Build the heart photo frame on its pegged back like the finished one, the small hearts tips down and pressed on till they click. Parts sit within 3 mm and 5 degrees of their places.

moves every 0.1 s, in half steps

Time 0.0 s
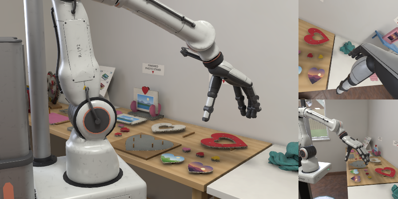C512 R566574529500600500591500542136t521485675i530648677m506649678r482650673l460647646e447474475

hold
B499504500
B497513500
B494526500
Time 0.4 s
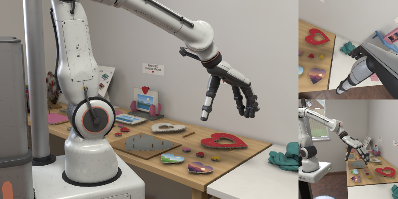C512 R564574532499600500591501542136t521485675i530648677m506649678r482650673l460647646e446474476

B492539500
R496498502 B489550500
B488557500
B487560500
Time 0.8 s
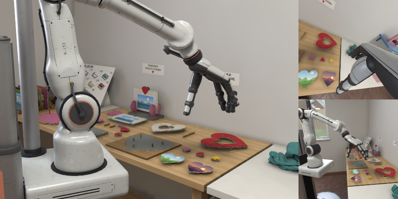C512 R550574550500600500591500542136t521485675i530648677m506649678r482650673l460647646e433474493

B487560500
R500500500 B488557500
B489553499
B490545499
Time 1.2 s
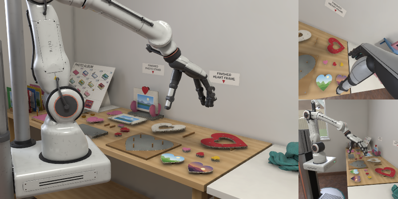C512 R535574570500600499591500542136t521485675i530648677m506649678r482650673l460647646e418474513

B492534500
B495521501
B498509500
hold
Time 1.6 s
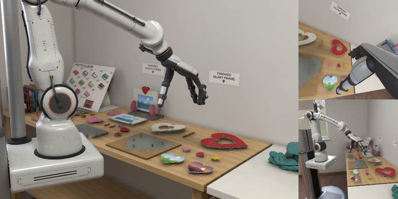C512 R530574576500600499591500542136t521485675i530648677m506649678r482650673l460647646e411474522

hold
hold
hold
hold
hold
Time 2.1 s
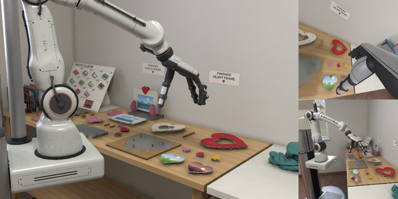C512 R531574576500600500591500542136t521485675i530648677m506649678r482650673l460647646e412474522

hold
Ri499500500m500491500r500498500
Ri496500500m500463493r500472500l501489505
Ri493500499m501428466r501427480l505450508
Ri493500499m503426436r503413438l510414480
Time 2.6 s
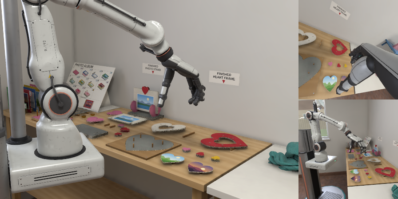C512 R531574576500600500591501542113t521485675i524648677m506590658r483595664l463614655e412474522

Rm503455443r503442426l509423439
Rm502485467r502481445l506460437
Rm501497490r501499479l500495459
Rm500499493r501500494l501501491
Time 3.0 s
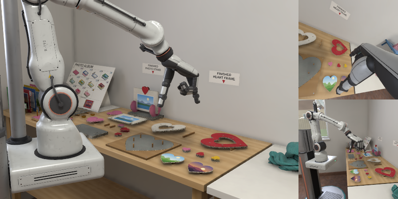C512 R531574576500600500591500542099t521484675i522648676m509562611r486557596l469554588e412474522

Rm500500494l501500497
Rl501501498
Rr500500499l500502496
Rl500501498
Rl500500499
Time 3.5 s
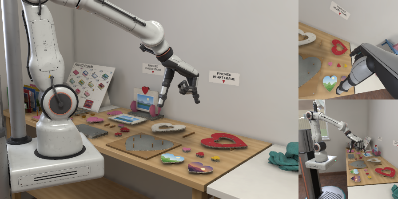C512 R531574576500600500591500542100t521484675i522648676m509562605r486557594l470555585e412474522

hold
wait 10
R498500496500488500500t500505501i500488502
R496500494500476500500t500510501i500482502
R498500494500470500500t500512501i500483501
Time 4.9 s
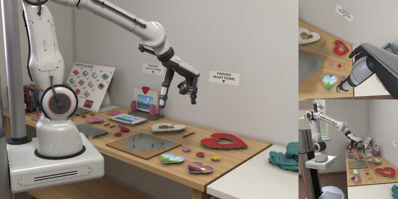C512 R530574575500600499585501552085t522492676i522634678m509562605r486557594l470555585e412474522

R498500494500464500500t500513500i500487500
R498500494500458500500t500512500i500487500
R498500494502454500500t500513500i500494500
R498500494502452502500t500513500i500494500
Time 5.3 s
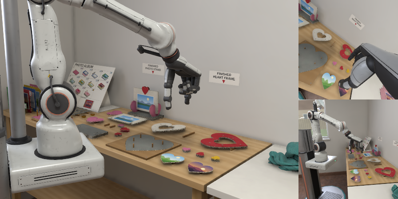C512 R530574574500600499565500576063t522507677i522621678m509562605r486557594l470555585e416473525

R498500492500446502500t500504500i500496500
R498500492500442500500t500510500i500485499m500500497r500501497l500501497
R498500492500440502500t500502500i500499500m500500501r499500500l500501500
R498500492500440502500t500508500i500495500m500500499r500500499l500500499
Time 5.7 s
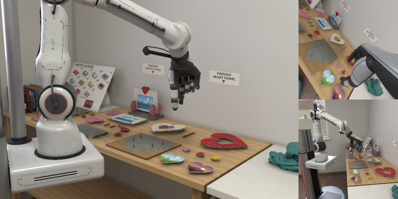C512 R529574573501600499526500596051t522516677i522613678m509562605r486557593l469556584e426473527

R498502492500440502500t500499500i500507501m500500502r500500502l501500501
R496502490500440502500r500500501
R496502492498440504500m500500501
R496502492498440504500
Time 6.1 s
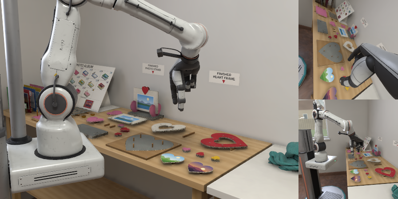C512 R529574572501600500481500598053t522515677i522617678m509562606r486557594l470556584e440474528

R496502492498442502500
R496500490498446502500
R496500492498456502500
R496502492498468502500
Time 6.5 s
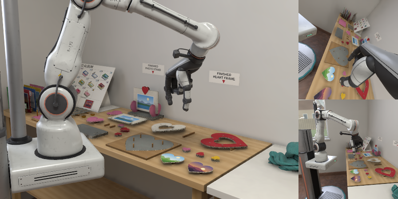C512 R528575570502600501447500585054t522515677i522618678m509562606r486557594l470556584e450477530

R496502494496484502500
R498500496
R498500498498500502500
hold
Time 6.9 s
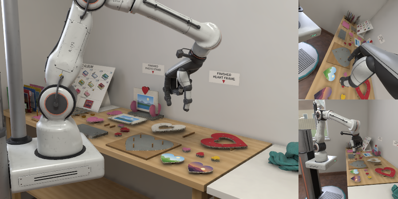C512 R528575570501600500444501583054t522515677i522618678m509562606r486557594l470556584e452477531

hold
hold
R498498498
R498496498
hold
R498498498
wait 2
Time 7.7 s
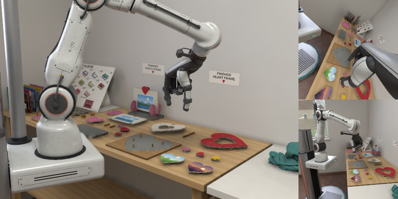C512 R527575570501600499444501583054t522515677i522618678m509562606r486557594l470556584e452477531

R475500515
R447500532500502500500
R426498547500504500500
R416496555502504500500
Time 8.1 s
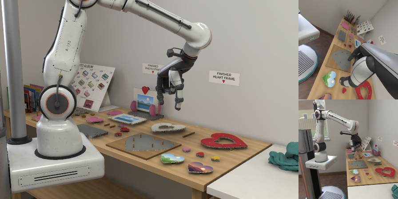C512 R518575576500600499445501583054t522515677i522618678m509562606r486557594l470556584e444475531

R412498557502504500500
R410498557502504500500
R410498557502504502500
R410498557502504502500
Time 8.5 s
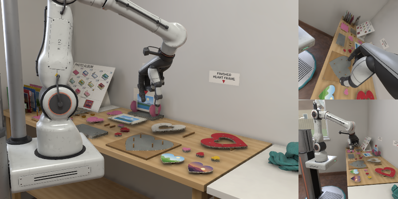C512 R499575589501600499448502585054t522515677i522618678m509562606r486557594l470556584e430473529

R412498557504504502500
R410498557504504502500
R412498557504504500500
R412498557504504502500
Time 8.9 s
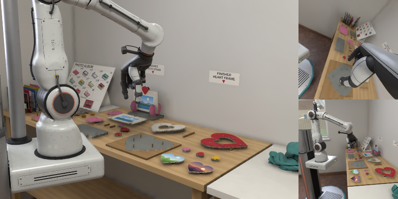C512 R480575602501600499450502587054t522515677i522618678m509562606r486557594l470556584e419473523

R412498557504504502500
R412498557504504502500
R412498557504504502500
R412498557504504502500
